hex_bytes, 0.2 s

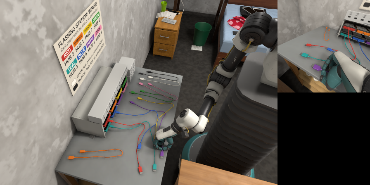R 115 971 444, -6 90 -43, -99 0 14, 0, tips 17 37 107, 19 51 108, 7 45 63, -10 44 56, -22 42 51. Base. Camera 1768, 0 76 65, 100 0 0

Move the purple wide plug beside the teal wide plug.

8047F67F5800800800FDB7F374084D7D78F283F8007D984B8017E285D7FF7FC836800800800
